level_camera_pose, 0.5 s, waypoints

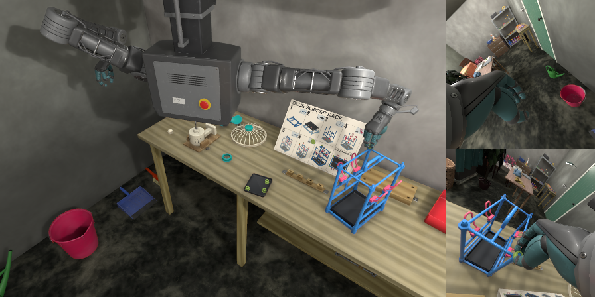R 607 783 967, 0 100 -1, -82 0 -57, 10, tips 15 33 124, 24 57 125, 7 60 126, -10 43 56. L -586 625 1309, -1 100 0, 56 1 83, 26, tips 15 -26 124, 24 -68 126, 6 -67 125, -10 -40 66. Base. Camera 1078, -2 63 78, 100 3 0
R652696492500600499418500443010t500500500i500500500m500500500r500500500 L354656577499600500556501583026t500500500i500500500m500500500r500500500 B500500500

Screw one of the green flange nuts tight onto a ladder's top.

R652696491500600499411501546000t500511497i500498499m499492496 L354656577499600500556501583027t500501500i500499500m500499500
